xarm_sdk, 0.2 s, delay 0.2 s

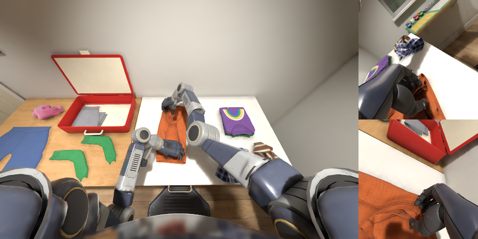R 621 71 791, -2 -6 -100, 34 94 -7, 30, tips 15 24 124, 21 69 126, 4 68 126, -12 69 122, -28 72 109. L 313 21 789, -2 -17 -99, 12 98 -17, 30, tips 15 -24 124, 21 -69 125, 4 -69 125, -13 -69 122, -27 -71 109. Base. Head 0 54. Camera 106 1 1430, 58 0 -81, 0 -100 0
right.set_servo_cartesian([621.1, 70.7, 790.6, -176.1, 0.0, 160.2])
right.set_gripper_position(262)
right.move_thumb(15.1, 24.1, 124.2)
right.move_index(20.7, 69.0, 125.7)
right.move_middle(4.2, 68.4, 125.7)
right.move_ring(-12.2, 69.2, 121.5)
right.move_little(-27.7, 71.6, 109.5)
left.set_servo_cartesian([312.9, 21.3, 789.1, -170.1, -0.1, 173.1])
left.set_gripper_position(264)
left.move_thumb(15.1, -24.4, 124.2)
left.move_index(20.5, -69.3, 125.3)
left.move_middle(3.8, -69.2, 125.1)
left.move_ring(-12.7, -69.1, 121.7)
left.move_little(-27.2, -71.4, 108.8)
base.move(0.0, 0.0, 0.0)
head.move(0.1, 54.4)

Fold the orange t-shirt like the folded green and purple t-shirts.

right.set_servo_cartesian([621.4, 83.0, 793.3, -176.1, -0.1, 160.2])
right.set_gripper_position(261)
right.move_thumb(15.1, 23.5, 124.1)
right.move_index(20.6, 69.8, 124.8)
right.move_middle(4.2, 68.5, 125.7)
right.move_ring(-12.2, 69.3, 121.5)
right.move_little(-27.7, 71.7, 109.5)
left.set_servo_cartesian([313.7, 32.3, 794.1, -170.2, -0.1, 173.1])
left.set_gripper_position(265)
left.move_index(20.5, -70.1, 125.3)
left.move_middle(3.7, -69.2, 124.7)
left.move_ring(-12.7, -69.0, 121.5)
left.move_little(-27.6, -71.1, 108.9)
head.move(0.2, 54.4)
